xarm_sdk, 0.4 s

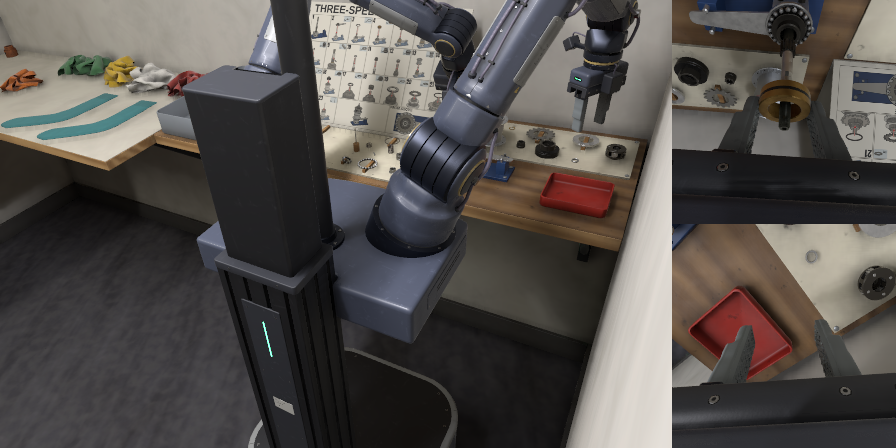R 473 -370 977, 0 0 -100, 84 -54 0, 53. L 424 -123 999, 50 0 -86, 0 100 0, 42. Base. Camera -661 -476 1501, 67 46 -58, 51 -86 -9
right.set_servo_cartesian([473.3, -369.9, 977.3, -179.9, -0.1, 57.4])
right.set_gripper_position(409)
left.set_servo_cartesian([424.1, -123.5, 998.9, 179.9, 30.2, 179.9])
left.set_gripper_position(326)
base.move(0.0, 0.0, 0.0)

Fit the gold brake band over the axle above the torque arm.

right.set_servo_cartesian([473.2, -370.0, 977.3, -179.9, 0.0, 57.4])
left.set_servo_cartesian([424.4, -123.2, 940.8, 179.9, 30.2, 179.8])
left.set_gripper_position(249)
base.move(0.1, 0.0, 0.0)
